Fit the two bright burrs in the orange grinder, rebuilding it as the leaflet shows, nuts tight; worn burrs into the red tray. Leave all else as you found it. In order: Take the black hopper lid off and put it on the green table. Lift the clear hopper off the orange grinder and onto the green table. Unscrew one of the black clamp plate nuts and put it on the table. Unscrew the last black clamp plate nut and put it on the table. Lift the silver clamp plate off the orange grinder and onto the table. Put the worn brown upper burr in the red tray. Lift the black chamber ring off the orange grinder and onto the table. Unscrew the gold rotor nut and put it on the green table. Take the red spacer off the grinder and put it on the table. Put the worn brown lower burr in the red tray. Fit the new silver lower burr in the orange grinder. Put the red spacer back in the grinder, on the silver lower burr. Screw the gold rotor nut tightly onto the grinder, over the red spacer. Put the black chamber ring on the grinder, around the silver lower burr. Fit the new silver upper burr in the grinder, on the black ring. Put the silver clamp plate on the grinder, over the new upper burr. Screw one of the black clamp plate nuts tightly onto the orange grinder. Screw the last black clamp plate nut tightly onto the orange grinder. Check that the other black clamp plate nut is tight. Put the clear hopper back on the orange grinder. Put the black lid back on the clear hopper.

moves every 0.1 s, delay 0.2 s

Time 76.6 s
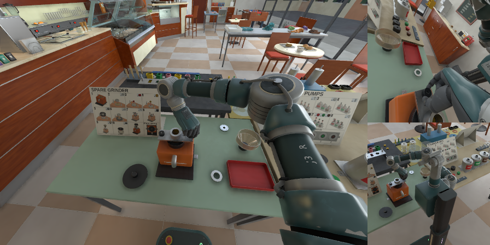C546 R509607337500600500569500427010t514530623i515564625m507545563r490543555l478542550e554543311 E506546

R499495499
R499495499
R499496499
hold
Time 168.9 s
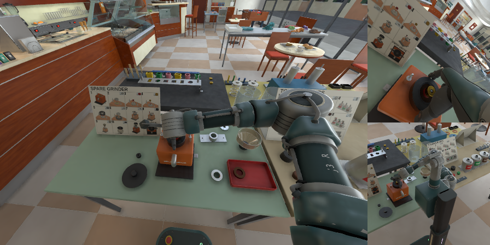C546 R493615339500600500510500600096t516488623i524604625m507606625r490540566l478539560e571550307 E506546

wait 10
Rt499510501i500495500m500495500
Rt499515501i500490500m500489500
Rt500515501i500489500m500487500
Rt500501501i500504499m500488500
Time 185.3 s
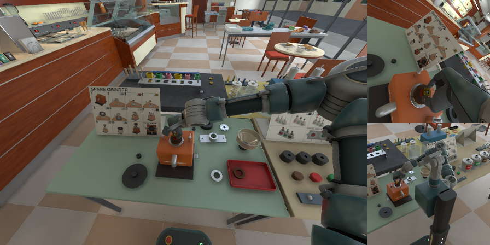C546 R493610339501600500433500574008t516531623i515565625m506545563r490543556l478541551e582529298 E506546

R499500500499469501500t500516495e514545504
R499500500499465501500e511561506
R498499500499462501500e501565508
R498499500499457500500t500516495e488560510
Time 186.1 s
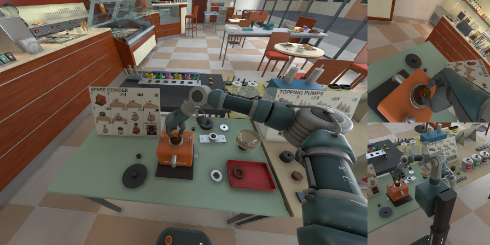C546 R493610339500600501405501469009t515530624i515564625m506545563r490543556l478541551e578561304 E506546

R499499499499442500500e444491518
R499499499499442499500
R499499499499442499500e445488510
R499499498499441499500
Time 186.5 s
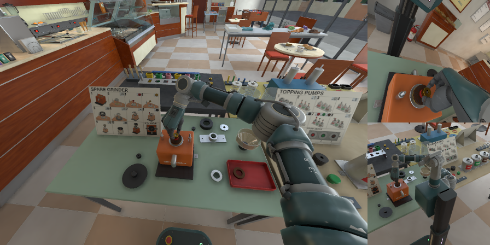C546 R493610339499600501458501409009t515530624i515564625m506545562r490543556l478541551e557559311 E506546

R499499498500441499500
R499500498499448498500
R499499498500459498500e477473499
R499499498500471499500
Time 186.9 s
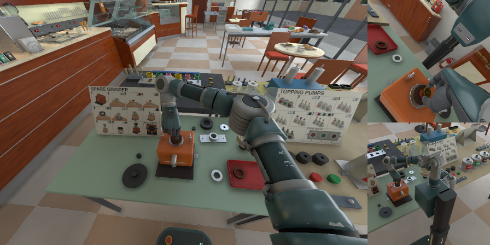C546 R493610339499600501538501407009t515530624i515564625m506545562r490543556l478541551e542554312 E506546

R500500498500483500500e492490500
R500500498499492500500
hold
R499500499500499499500
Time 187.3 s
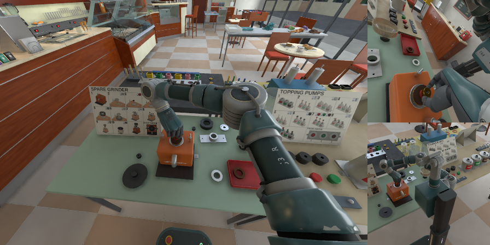C546 R493610339500600500568500427009t515530624i515564625m506545562r490543556l478541551e539548312 E506546

hold
hold
R500500499500501500500t499508498i501491498
R500500499500504500500t499500500i500499500
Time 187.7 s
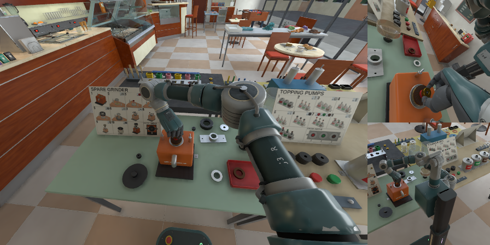C546 R493610339501600500569500428009t515530624i515564625m506545562r490543556l478541551e538548312 E506546

R499500499500512500500t500499500i500501500
R499500499500523500500t500499500i500501500
R499500499501538500500t500498500i500502500
R500499499501550500500t500497500i500502500
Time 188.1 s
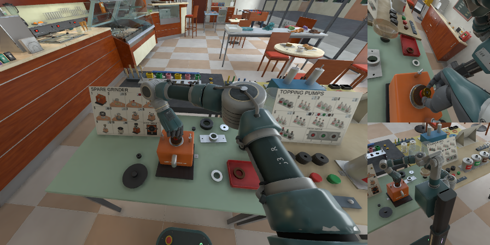C546 R493610339501600500561500420012t514528624i515566626m506545562r490543556l478541551e539550312 E506546

R501499499500557500500t501493500i500506499m500499504r500498504l500500502
R501499499500558501500t501495500m500499506l500499503e544507497
R500499499500558501500i500504500m500501507r500498507l501498506
R500498498500559500500t500499500m500500506r500500504
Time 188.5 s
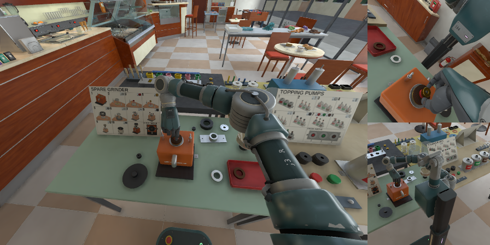C546 R493610339501600500495500400018t515524624i515570625m506544564r490542557l478541552e552554312 E506546

R500499498500559500500m500500506r500500503l500500503
R499499499501558501500m500499504r500500502l500500502e554497482
R499499499501558501500r500500502l500500502
R499499499500557501500r500500502e542479479
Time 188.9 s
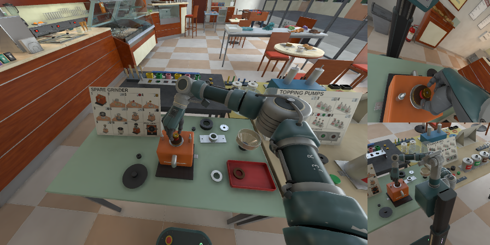C546 R493610339501600500423501436022t515522624i515573626m507544572r490541563l478540557e573555306 E506546

R499499498500551501500m500500501r500500502
R499500498501544500500
R499500499501539500500r500499501
R499500499500536500500l500500501e497459493
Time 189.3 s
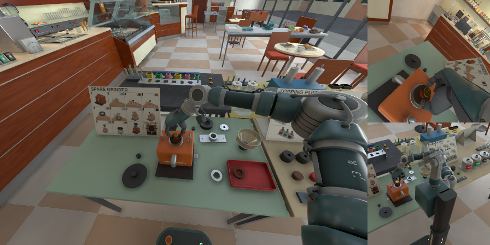C546 R493609339500600500400500506022t515521624i515573626m507543574r490541565l479539559e585543300 E506546

R499499498500533500500
R499499497500531500500e494480498
R499500498500532499500e502509502
R499501499500538500500e503532507
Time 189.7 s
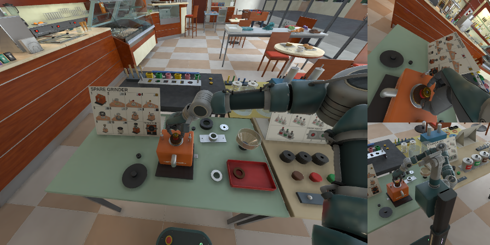C546 R493609339500600500415500552022t515521624i515573626m507543574r490540566l478539560e583530297 E506546

R499499500501544500500e494532511
R498499500501550500500
R498498500501555499500
R498499500501558499500e454500520
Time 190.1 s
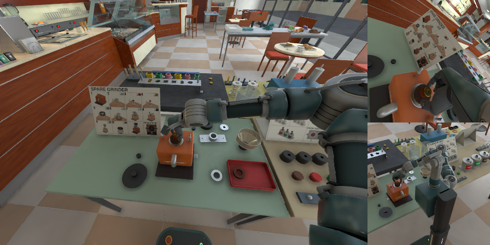C546 R493609339500600500455500589022t515521624i515573626m507543574r490540566l478539560e581540301 E506546

R498500500500558499500
R499500500500558498500e447506517
R499500499499559498500e449510514
R499499498499559498500e450496508
